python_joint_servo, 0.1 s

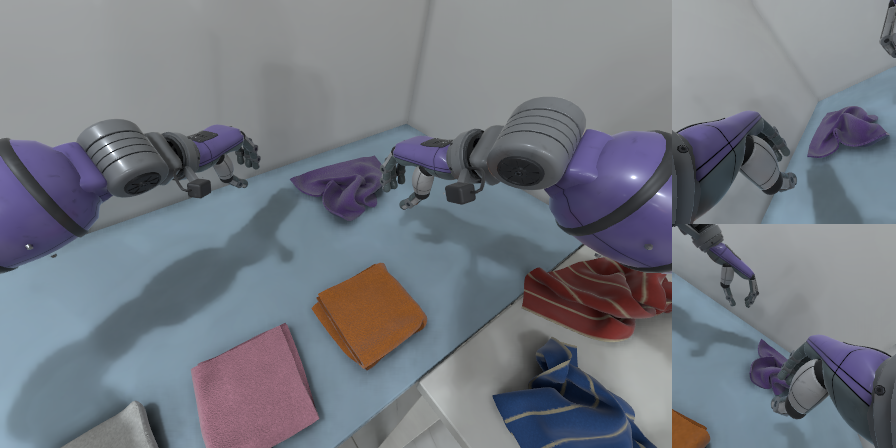R joints 80 57 -48 121 51 -60 31, 542 -149 961, 23 12 -97, 86 44 25, 26, tips 15 26 124, 21 68 125, 4 68 125, -12 68 121. L joints 99 50 -76 102 42 -36 40, 640 116 953, 38 -19 -91, -80 42 -42, 26, tips 15 -26 124, 21 -67 125, 4 -67 125, -12 -67 121. Torso joints 392. Base. Head -6 46. Camera 179 -8 1272, 69 -7 -72, -10 -100 0
right.servo_j([1.392, 0.996, -0.843, 2.119, 0.893, -1.050, 0.536])
right.gripper.move(0.026)
right.move_thumb(0.015, 0.026, 0.124)
right.move_index(0.021, 0.068, 0.125)
right.move_middle(0.004, 0.068, 0.125)
right.move_ring(-0.012, 0.068, 0.121)
left.servo_j([1.737, 0.877, -1.326, 1.785, 0.739, -0.636, 0.702])
left.gripper.move(0.026)
left.move_thumb(0.015, -0.026, 0.124)
left.move_index(0.021, -0.067, 0.125)
left.move_middle(0.004, -0.067, 0.125)
left.move_ring(-0.012, -0.067, 0.121)
torso.move(0.392)
base.move(0.000, 0.000, 0.000)
head.move(-0.098, 0.801)

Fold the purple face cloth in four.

right.servo_j([1.396, 0.977, -0.845, 2.116, 0.868, -1.070, 0.560])
right.gripper.move(0.027)
right.move_ring(-0.012, 0.067, 0.122)
left.servo_j([1.739, 0.865, -1.327, 1.771, 0.741, -0.636, 0.698])
left.gripper.move(0.027)
left.move_index(0.021, -0.068, 0.125)
left.move_middle(0.004, -0.068, 0.125)
left.move_ring(-0.012, -0.068, 0.121)
head.move(-0.100, 0.801)
